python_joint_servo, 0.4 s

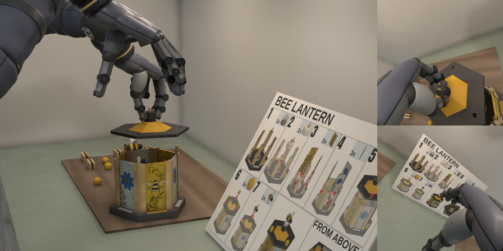R joints 76 52 -42 106 -117 101 -141, 554 -280 314, 0 0 -100, 100 0 0, 96, tips 15 -12 123, 21 106 124, 4 106 125, -13 107 122, -28 104 102. L joints 98 12 -94 79 61 -94 97, 632 39 206, 1 0 -100, -86 -52 0, 15, tips 14 -33 124, 25 -63 125, 6 -62 125, -10 -42 56, -22 -42 50. Torso joints 636. Camera 386 -1223 470, 25 94 -22, 97 -26 -1
right.servo_j([1.331, 0.899, -0.737, 1.859, -2.041, 1.768, -2.453])
right.gripper.move(0.096)
right.move_thumb(0.015, -0.012, 0.123)
right.move_index(0.021, 0.106, 0.124)
right.move_middle(0.004, 0.106, 0.125)
right.move_ring(-0.013, 0.107, 0.122)
right.move_little(-0.028, 0.104, 0.102)
left.servo_j([1.713, 0.213, -1.639, 1.385, 1.070, -1.644, 1.692])
left.gripper.move(0.015)
left.move_thumb(0.014, -0.033, 0.124)
left.move_index(0.025, -0.063, 0.125)
left.move_middle(0.006, -0.062, 0.125)
left.move_ring(-0.010, -0.042, 0.056)
left.move_little(-0.022, -0.042, 0.050)
torso.move(0.636)

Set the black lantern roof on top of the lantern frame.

right.servo_j([1.330, 0.900, -0.737, 1.860, -2.041, 1.767, -2.453])
left.servo_j([1.702, 0.156, -1.652, 1.384, 1.073, -1.657, 1.750])
left.gripper.move(0.000)
left.move_thumb(0.019, -0.057, 0.114)
left.move_index(0.021, -0.049, 0.120)
left.move_middle(0.005, -0.050, 0.120)
left.move_ring(-0.010, -0.043, 0.056)
left.move_little(-0.021, -0.041, 0.051)
